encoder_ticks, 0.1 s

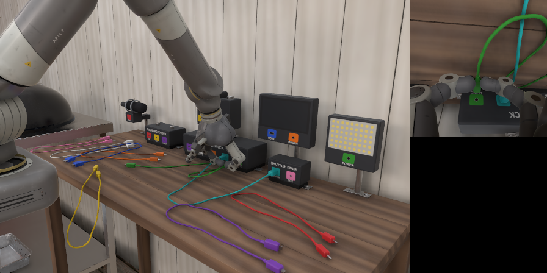R joints 53 37 44 112 -47 27 -83, 639 -139 36, 37 4 -93, -3 100 3, 6, tips 0 -17 157, 30 124 157, 0 12 160, -30 125 157. Torso joints 718. Base. Camera -116 -783 392, 70 67 -25, 69 -72 0
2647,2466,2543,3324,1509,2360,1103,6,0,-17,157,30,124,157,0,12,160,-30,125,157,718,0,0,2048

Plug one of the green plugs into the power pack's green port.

2652,2468,2547,3325,1511,2356,1100,0,0,-6,151,30,126,156,0,-7,148,-30,127,155,718,0,0,2048
